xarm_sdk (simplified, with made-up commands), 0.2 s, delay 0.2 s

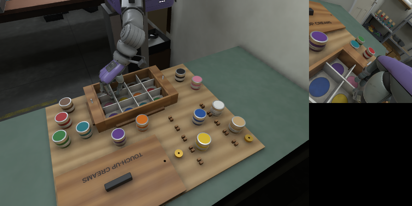R 549 -317 879, 1 -1 -100, 8 -100 1, 12, tips 16 34 122, 24 61 123, 6 61 123, -8 30 74, -18 31 65. Base. Camera 1060 -397 1384, -59 30 -75, 45 89 0
arm.set_servo_cartesian([548.7, -316.8, 879.4, 179.6, -0.6, 4.8])
arm.set_gripper_position(112)
arm.move_thumb(15.5, 33.8, 121.9)
arm.move_index(23.6, 61.4, 122.7)
arm.move_middle(6.4, 60.9, 122.5)
arm.move_ring(-8.3, 30.3, 74.0)
arm.move_little(-17.9, 31.4, 65.3)
base.move(0.0, 0.0, 0.0)

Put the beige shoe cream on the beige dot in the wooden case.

arm.set_servo_cartesian([549.1, -317.4, 916.3, 179.5, -0.5, 4.8])
arm.set_gripper_position(114)
arm.move_thumb(14.5, 33.8, 121.8)
arm.move_index(23.6, 61.6, 122.6)
arm.move_middle(6.4, 60.8, 122.5)
arm.move_ring(-8.3, 31.3, 76.9)
arm.move_little(-18.0, 32.7, 70.6)
base.move(-0.2, -0.2, 0.0)
